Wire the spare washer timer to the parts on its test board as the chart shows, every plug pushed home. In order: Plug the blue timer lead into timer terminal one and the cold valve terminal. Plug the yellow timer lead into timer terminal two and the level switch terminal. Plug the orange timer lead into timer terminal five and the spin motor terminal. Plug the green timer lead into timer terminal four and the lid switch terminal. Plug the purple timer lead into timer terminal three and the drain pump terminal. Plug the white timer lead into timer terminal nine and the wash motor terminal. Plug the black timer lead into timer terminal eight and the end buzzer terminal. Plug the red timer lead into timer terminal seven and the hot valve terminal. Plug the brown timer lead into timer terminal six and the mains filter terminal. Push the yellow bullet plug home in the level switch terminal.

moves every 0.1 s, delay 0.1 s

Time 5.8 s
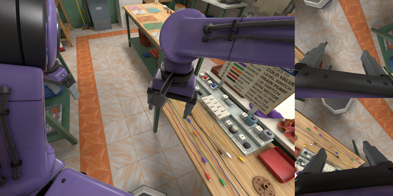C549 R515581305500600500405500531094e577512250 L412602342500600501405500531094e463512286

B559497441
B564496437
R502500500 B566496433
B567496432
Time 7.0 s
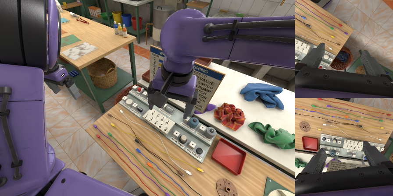C550 R515581305500600499405500531094e575512247 L412603341500600500405500531094e462512283

R497499496 L497499495
hold
hold
hold
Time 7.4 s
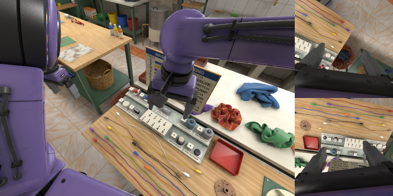C550 R515581305500600500405500531094e576512248 L412602341500600500405500531094e463512284

hold
hold
hold
R499499499
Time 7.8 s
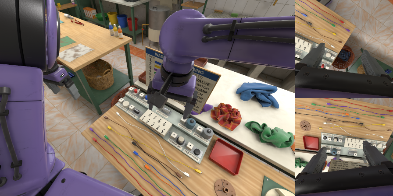C550 R515581305500600500405500531094e575512248 L412602341500600500405500531094e462512284

hold
hold
hold
R503510505501503504496 L499506501501500500497 B500500500
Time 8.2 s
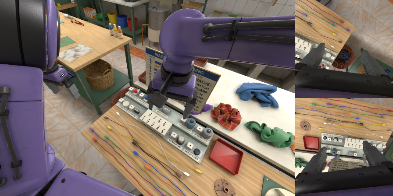C550 R515581305500600500405500531094e576512249 L412602341500600500405500531094e463512284

R506521509503506508488 L498514501503500500491
R511537516505510515500 L497526502505499501500
R517549521507514520490e542520505 L497535504507499502492
R524559525509516524500e550527504 L498542505509498503500
